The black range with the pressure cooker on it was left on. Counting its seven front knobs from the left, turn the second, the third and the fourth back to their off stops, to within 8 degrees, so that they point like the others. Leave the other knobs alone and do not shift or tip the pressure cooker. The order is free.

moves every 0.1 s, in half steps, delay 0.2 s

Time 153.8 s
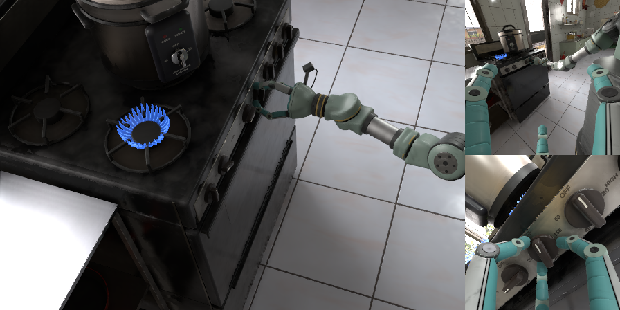C554 R489784505407500537509597524043t500471646i526517646m476513645e599779440 L603737296468507595587462532142t500582647i571459647m429459647e678774250

R504494497528500489500
R505494498519500494500i468477480m530482482
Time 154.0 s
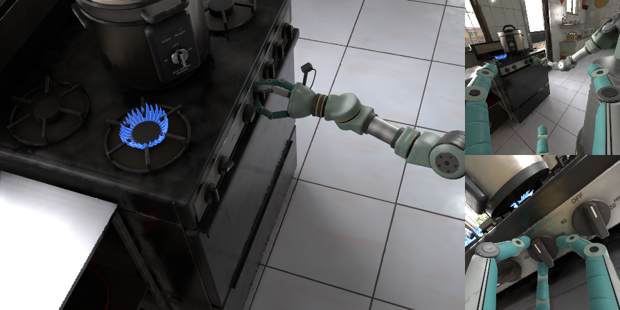C554 R489785505407500537516590540043t500471646i527516646m477515645e600779442 L603737296468507595587462532142t500582647i571459647m429459647e678773250

R504494497511500496500
Ri469475479m532484481
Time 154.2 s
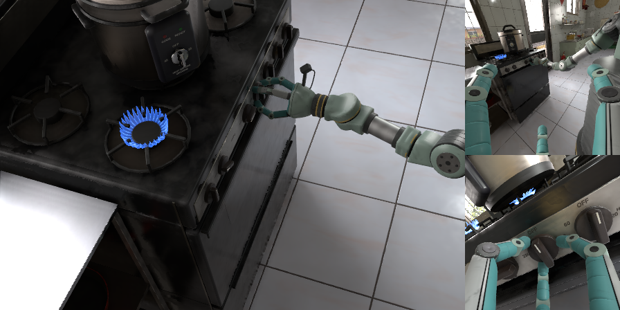C554 R489785505407500537519586548043t500471646i527517646m477514645e601780443 L603737296468507595587462532142t500582647i571459647m429459647e678774250

R504494497
hold
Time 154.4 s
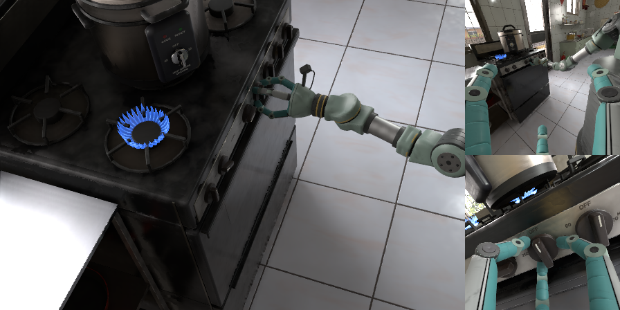C554 R489785505407500537520583551043t500471646i526517646m476513645e602780443 L603737296468507595587462532142t500582647i571459647m429459647e678774250

Ri470474479m532486481
R505494498t500517494i480485490m521491491
R508494497t500503499i496497499m504498499
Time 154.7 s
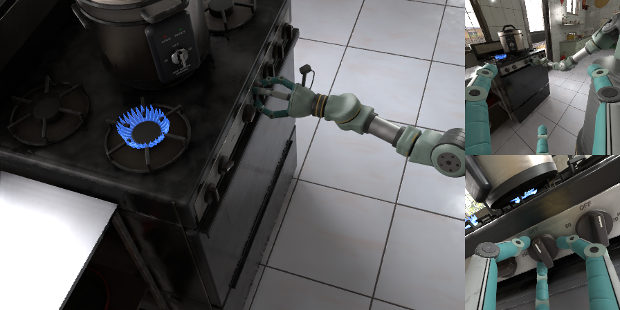C554 R489785505407500537520583551043t500471646i526517646m476513645e601780443 L603737296468507595587462532142t500582647i571459647m429459647e678774250

R514494494t500499500i501500500m499500500
R526494489t500497500i502501500m498501500
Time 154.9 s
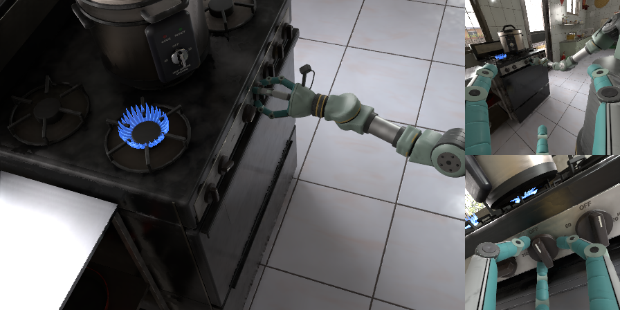C554 R489785505407500537520583551043t500470646i526518646m476513646e601780443 L603737296468507595587462532142t500582647i571459647m429459647e678774250

R539494481497500501500t500497500i503501500m498501500
R546494476492500503500t500496500i503501500m496502500
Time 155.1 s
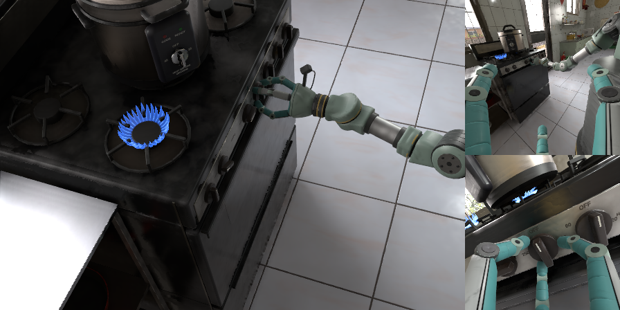C554 R490785505407500537520583552046t500469646i528519646m474514646e602780443 L603737296468507595587462532142t500582647i571459647m429459647e678774250

R540496469484500505500t500497500i503500500m495503500
R526498457478500509500t500497500m495503500
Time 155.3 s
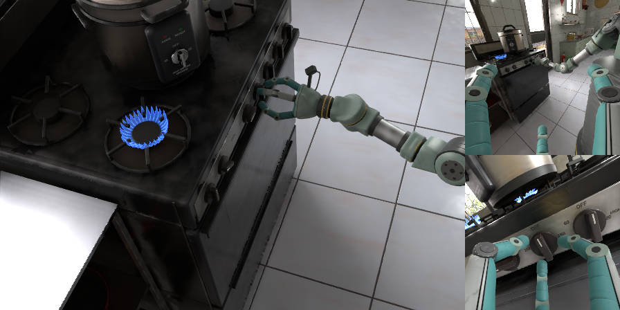C554 R493784503407500537520584551049t500467646i529519646m474514646e603783440 L603737296468507595587462532142t500582647i571459647m429459647e678774250

R508496444471500512500i502499500
R491494433466500514500e476490423
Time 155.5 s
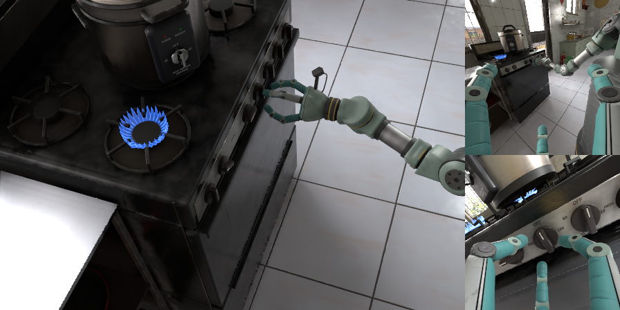C554 R497784500407501537519587546054t500465646i530519646m471516646e605786434 L603737296468507595587462532142t500582647i571459647m429459647e678774250

R478494433463500515500m499501500e469478428
R467494441466500514500e467470445
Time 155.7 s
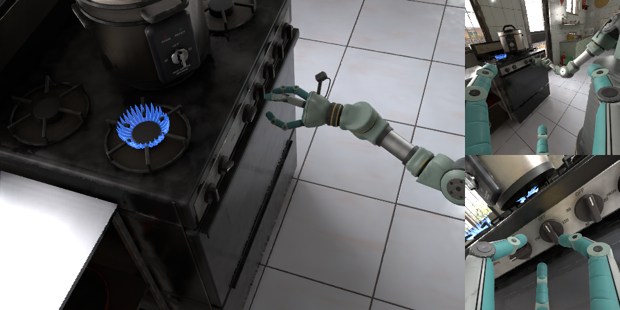C554 R497785495407500537515591538056t500464646i531519646m468517646e605788428 L603737296468507595587462532142t500582647i571459647m429459647e678774250

R460496460469500513500e469468473
R453496483474500511500t500499501
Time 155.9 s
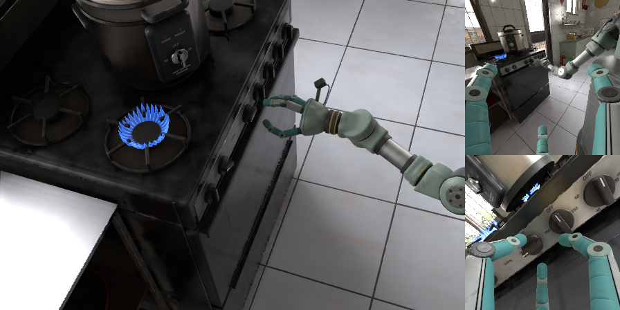C554 R495784489407500537511596527057t500464646i532518646m468518646e602786421 L603737296468507595587462532142t500582647i571459647m429459647e678774250

R450496502480500508500
R453494512488500505500
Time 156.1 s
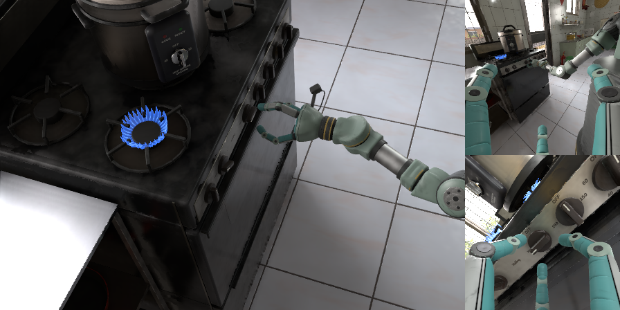C554 R491784485407500537507598517057t500464646i532518646m468518646e599783418 L603737296468507595587462532142t500582647i571459647m429459647e678773250

R465496511
R482496509
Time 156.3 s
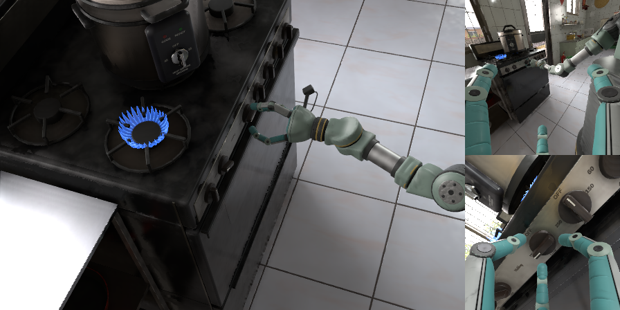C554 R486784486407500537504599512058t500463647i532518646m468518646e597780420 L603737296468507595587462532142t500582647i571459647m429459647e678774250

hold
R502496501
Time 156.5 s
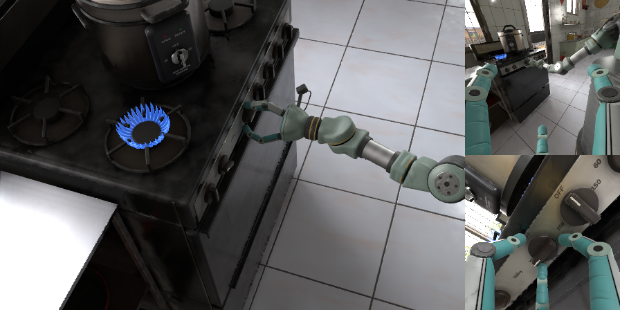C554 R482784487407499537503599510058t500463647i532518646m468518646e595778424 L603737296468507595587462532142t500582647i571459647m429459647e678774250

hold
hold
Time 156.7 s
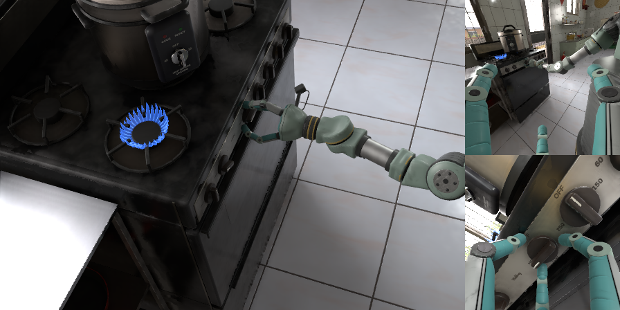C554 R482784487407500537504599510058t500463647i532518646m468518646e595777426 L603737296468507595587462532142t500582647i571459647m429459647e678774250

hold
Rt500506500i496498501m504498501
hold
Rt500506499i496498500
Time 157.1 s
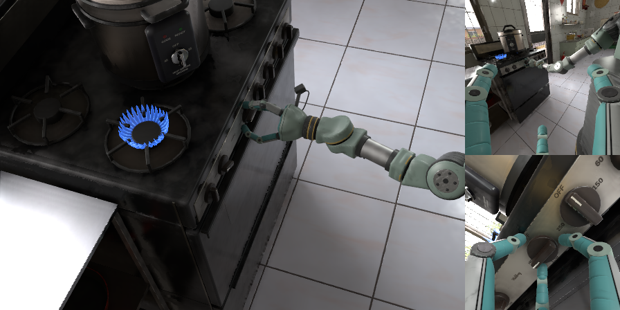C554 R482784487407500537504599510058t500463647i532518646m468518646e595777426 L603737296468507595587462532142t500582647i571459647m429459647e678774250

Rt500505500i495497500m505498500
Rt500506498i492495497m508496497
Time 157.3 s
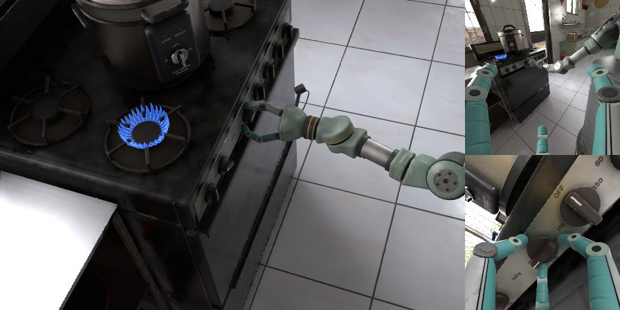C554 R482784487407500537504599510052t500467647i530517647m470517647e595777426 L603737296468507595587462532142t500582647i571459647m429459647e678774250

Rt500517494i480488491m520489491
Rt500526488i469482482m531482482
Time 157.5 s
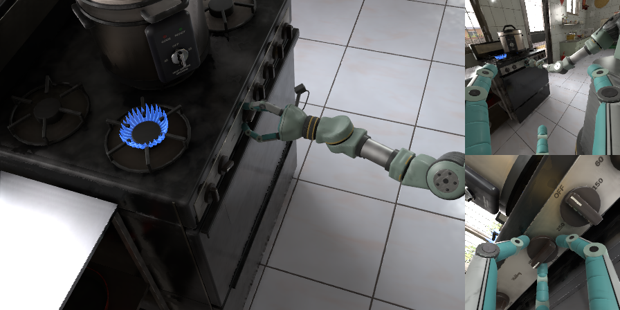C554 R482784487407500537504599510046t500469647i527516647m473516647e595777426 L603737296468507595587462532142t500582647i571459647m429459647e678774250

hold
R505496498495500502500t500524489m529483484
R505496498483500507500i472483484m528484485
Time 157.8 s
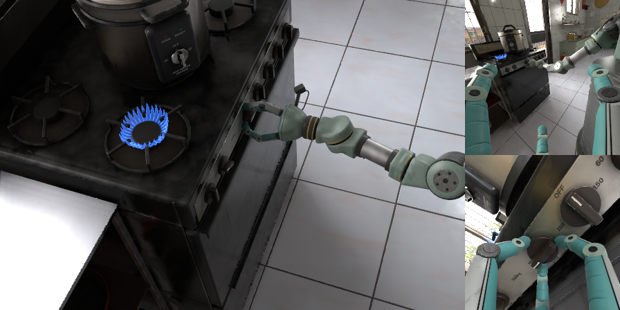C554 R482784487407499537504599510043t500471646i526515646m474515646e594777426 L603737296468507595587462532142t500582647i571459647m429459647e678774250

R505496498464500513500t500523490
R505496498442500522500m527484485
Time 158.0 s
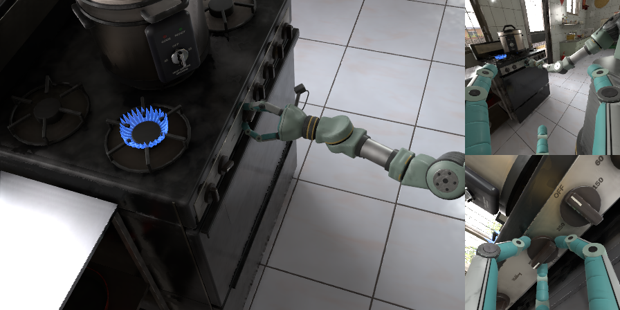C554 R482784487407500537503600509043t500471646i526515646m474515646e594777426 L603737296468507595587462532142t500582647i571459647m429459647e678774250

R504496500423500528500i472484485
R504496500414500533500e476468477
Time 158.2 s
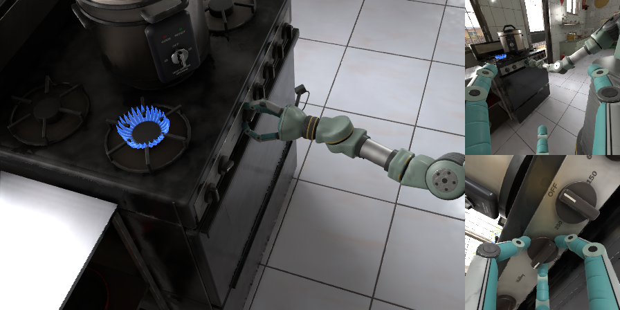C554 R482784487407500537498600497043t500471646i526515646m474515646e594776425 L603737296468507595587462532142t500582647i571459647m429459647e678774250

R506496501413500534500
R504496500413500534500
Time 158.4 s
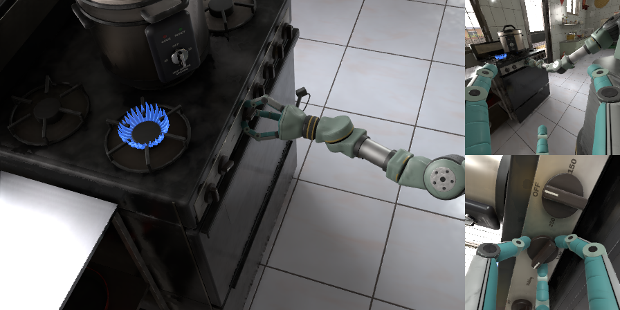C554 R482784487407500536489595472043t500471646i526515646m474515646e592774424 L603737296468507595587462532142t500582647i571459647m429459647e678774250

R504496500413500534500
R507496499413500534500e479466489
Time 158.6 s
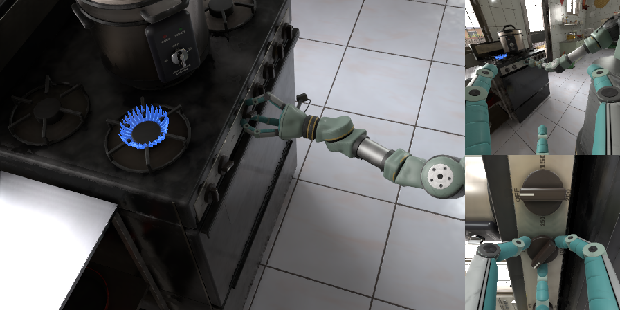C554 R482784487407500536479583448043t500471646i526515646m474515646e590771422 L603737296468507595587462532142t500582647i571459647m429459647e678774250

R506498501418500533500
R504498500427500528500
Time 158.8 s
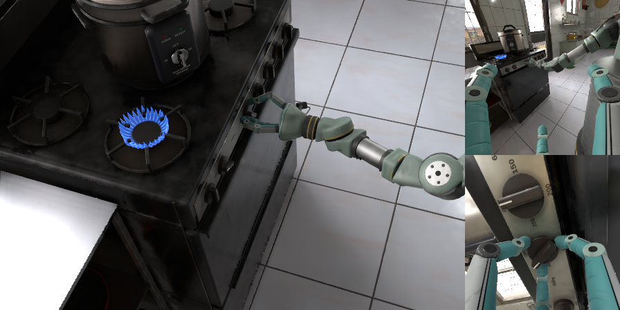C554 R482784487407500536471563428043t500471646i526515646m474515646e588769421 L603737296468507595587462532142t500582647i571459647m429459647e678774250

R505498498442500522500
R505496498456500516500
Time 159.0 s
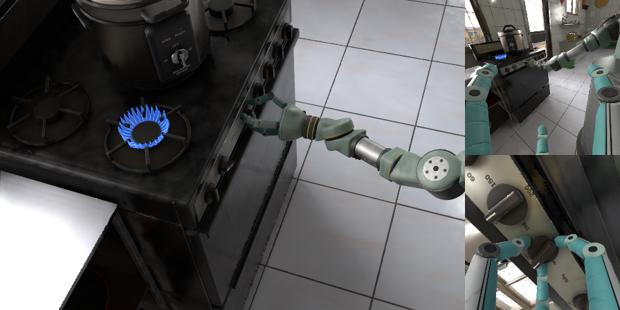C554 R482784488407499536466539414043t500471646i526515646m474515646e586766420 L603737296468507595587462532142t500582647i571459647m429459647e678773250

R504498500467500512500t500522490m526484486
R506498501476500508500
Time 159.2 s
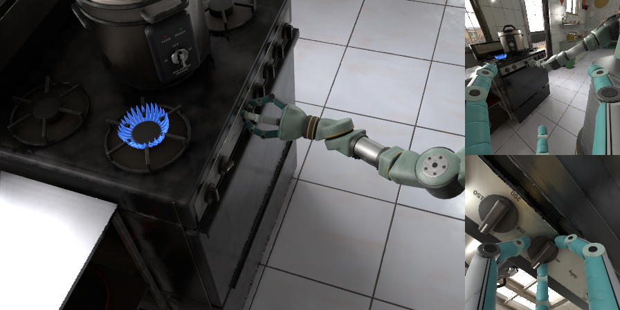C554 R482784488407500537464521409043t500471646i526515646m474515646e585764420 L603737296468507595587462532142t500582647i571459647m429459647e678773250

R507496499484500505500
R507498499492500503500
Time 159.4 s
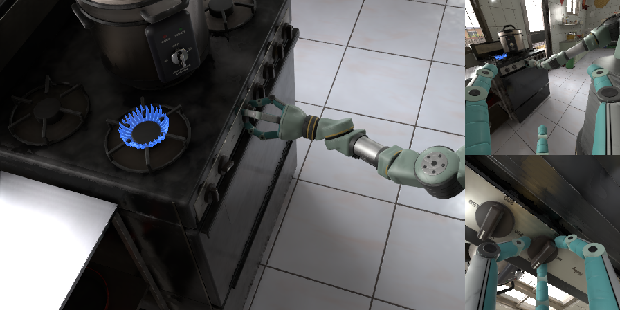C554 R482784488407500536464510407043t500471646i526515646m474514646e585763419 L603737296468507595587462532142t500582647i571459647m429459647e678773250

R505498498
hold
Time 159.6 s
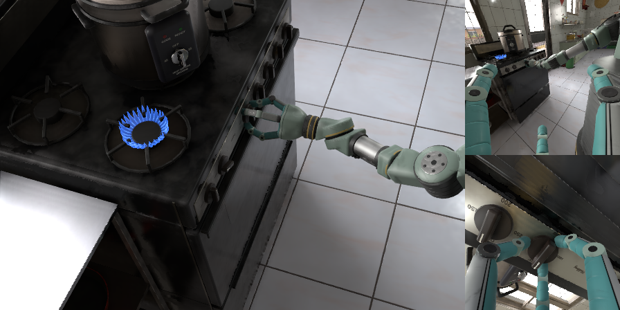C554 R482784488407500536464506407043t500471646i527514646m475515646e584762419 L603737296468507595587462532142t500582647i571459647m429459647e678773250

Rt500523490i471486485m526482486
hold
R507498499t500514495i481491492m516489493
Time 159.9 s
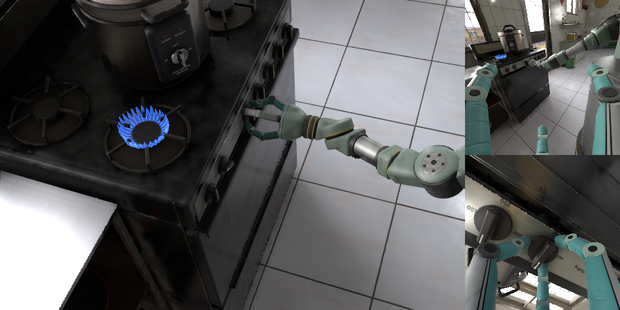C554 R482784488407500536464505407043t500471646i527514646m475516646e584762419 L603737296468507595587462532142t500582647i571459647m429459647e678773250

R510498498t500502499i497498499m503498499
R515498496t500499500i501500500m499501500
R527498491t500498500i502501500m498501500e500504473
R537498485t500497500i503502500m498501500
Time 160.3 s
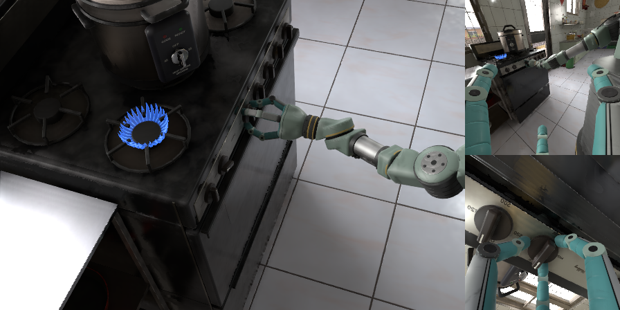C554 R482784487407500536464505407044t500470646i527514646m474516646e584762419 L603737296468507595587462532142t500582647i571459647m429459647e678773250

R544494475t500495500i504503500m497502500
R540494464496500503500m496502500
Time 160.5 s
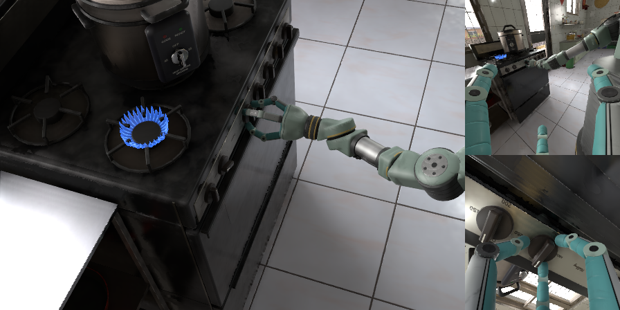C554 R483784487407500536464505407047t500469646i528515646m473517646e585763417 L603737296468507595587462532142t500582647i571459647m429459647e678773250

R526496448487500507500t500497500i502502500
R507496432477500511500m498500500
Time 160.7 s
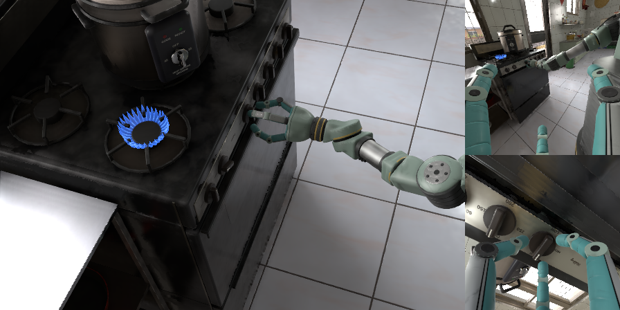C554 R487784485407500536464505407051t500467646i530516646m472517646e585763412 L603737296468507595587462532142t500582647i571459647m429459647e678774250

R486496417469500513500e495468439
R475496407464500513500t500499500i500501500m499500500
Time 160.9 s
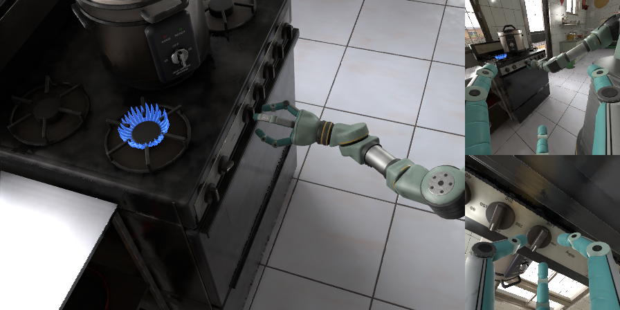C554 R490784481407500536464502407056t500464646i532517646m469519646e586764406 L603737296468507595587462532142t500582647i571459647m429459647e678774250

R467496402461500514500
R465498401461500514500
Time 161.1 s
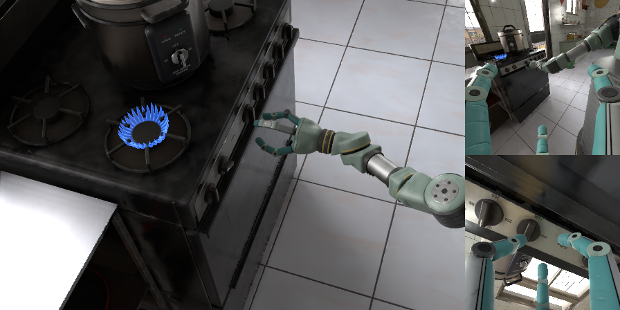C554 R489784474407500536464492407057t500464646i532518646m469518646e586762400 L603737296468507595587462532142t500582647i571459647m429459647e678774250

R461496404461500514500
R461498413464500513500
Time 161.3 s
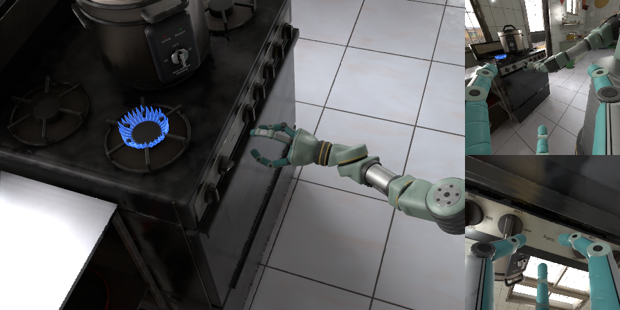C554 R486784465407500536465479409057t500463646i532518646m468519646e585758395 L603737296468507595587462532142t500582647i571459647m429459647e678774250

R457496429468500511500
R455498452476500508500e487482521
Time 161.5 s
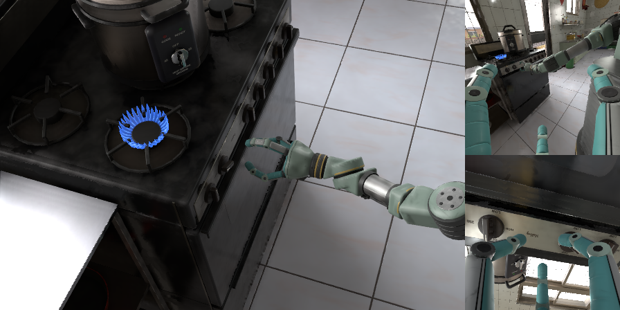C554 R483784456407500536466466412058t500463646i532518646m468519646e585756391 L603737296468507595587462532142t500582647i571459647m429459647e678774250

R450496479486500506500
R452498502
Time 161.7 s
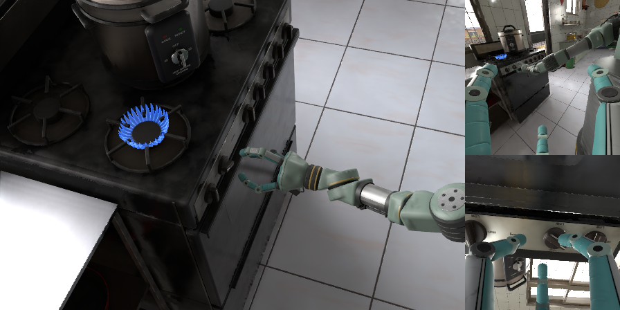C554 R479784448407500536467456416058t500463646i532518646m468519646e585754390 L603737296468507595587462532142t500582647i571459647m429459647e678774250

R457498514
R469496513
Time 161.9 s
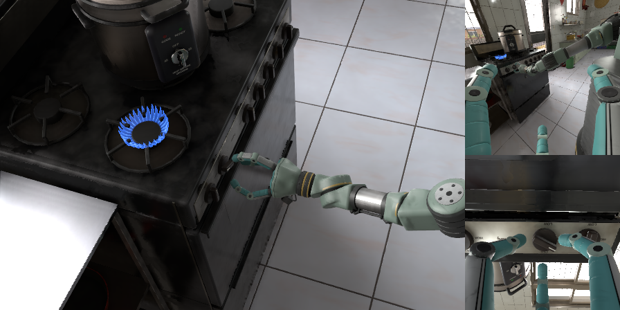C554 R474784445407500536468451419058t500463646i532518646m468519646e583752393 L603737296468507595587462532142t500582647i571459647m429459647e678773250

R485496508
hold
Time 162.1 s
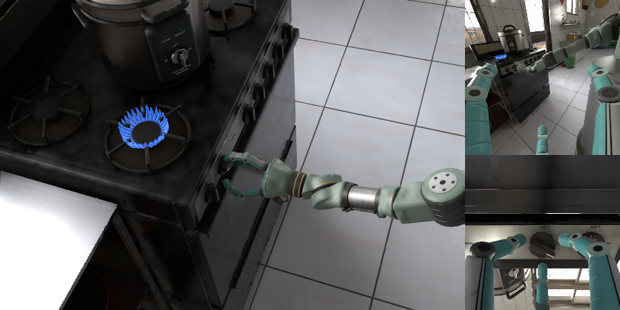C554 R469784446407500537468450419058t500463646i532518646m468519646e582753399 L603737296468507595587462532142t500582647i571459647m429459647e678773250

hold
hold
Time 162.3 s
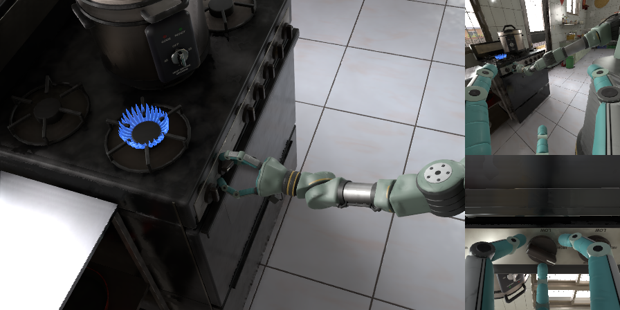C554 R467784447407500536468450419058t500463646i532518646m468519646e581753404 L603737296468507595587462532142t500582647i571459647m429459647e678774250

hold
hold
